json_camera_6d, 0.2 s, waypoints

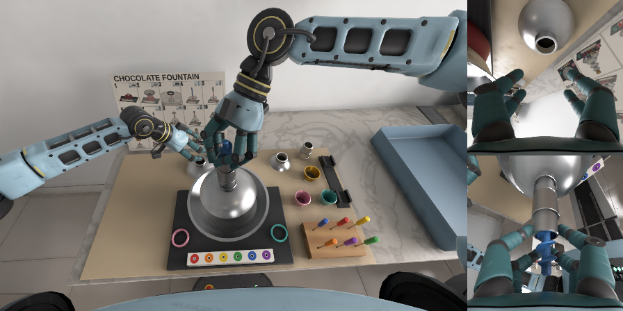R -26 7 377, -38 82 42, 74 54 -39, 30, tips 19 -22 131, 19 24 131, -19 7 126, -19 -7 126. L -127 -31 648, 49 23 84, -54 -68 50, 64, tips 18 41 132, 19 -40 131, -19 -40 131, -19 40 131. Base. Head -3 54. Camera 643, 0 -59 -81
{"right": {"position": [-0.026, 0.007, 0.377], "rotation": [0.554, -0.163, 0.816, 0.741, 0.543, -0.395], "gripper": 0.030, "thumb": [0.019, -0.022, 0.131], "index": [0.019, 0.024, 0.131], "middle": [-0.019, 0.007, 0.126], "ring": [-0.019, -0.007, 0.126]}, "left": {"position": [-0.127, -0.031, 0.648], "rotation": [-0.686, 0.697, 0.209, -0.536, -0.679, 0.501], "gripper": 0.064, "thumb": [0.018, 0.041, 0.132], "index": [0.019, -0.040, 0.131], "middle": [-0.019, -0.040, 0.131], "ring": [-0.019, 0.040, 0.131]}, "base": [0.000, 0.000, 0.000], "head": [-0.047, 0.941]}

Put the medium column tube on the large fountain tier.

{"right": {"position": [-0.026, 0.007, 0.377], "rotation": [0.555, -0.164, 0.815, 0.741, 0.543, -0.395], "gripper": 0.015, "thumb": [0.019, -0.009, 0.127], "index": [0.019, 0.002, 0.124], "middle": [-0.019, 0.005, 0.125], "ring": [-0.019, -0.005, 0.125]}, "left": {"position": [-0.127, -0.031, 0.649], "rotation": [-0.687, 0.696, 0.208, -0.536, -0.679, 0.501], "gripper": 0.064, "thumb": [0.018, 0.041, 0.132], "index": [0.019, -0.041, 0.132], "middle": [-0.019, -0.040, 0.131], "ring": [-0.019, 0.040, 0.131]}, "base": [0.000, 0.000, 0.000], "head": [-0.049, 0.941]}
